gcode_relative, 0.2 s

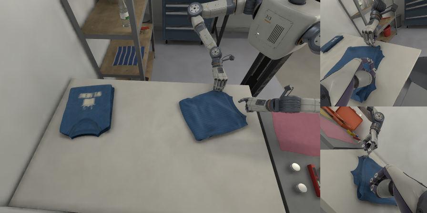R 442 56 843, 20 36 -91, 32 86 41, 0, tips 14 47 122, 22 51 126, 3 49 125, -12 51 121, -27 53 109. L 397 255 858, -19 -9 -98, -48 88 1, 0, tips 33 -78 95, 29 -110 121, 6 -40 64, -10 -38 59, -22 -37 55. Base. Camera 1064 439 1641, -24 -48 -84, -88 48 -2

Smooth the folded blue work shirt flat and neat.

T1 G91 G1 X-1.1 Y-0.8 Z1.1 A-0.5 B0.1 C-1.2 S7.0
T1 M100 (thumb) -0.7 -15.2 2.3
T1 M100 (index) 1.9 13.1 3.0
T1 M100 (middle) -1.3 12.6 1.9
T1 M100 (ring) -1.0 10.4 1.5
T1 M100 (little) -2.1 8.9 2.0
T2 G91 G1 X0.4 Y1.5 Z-0.1
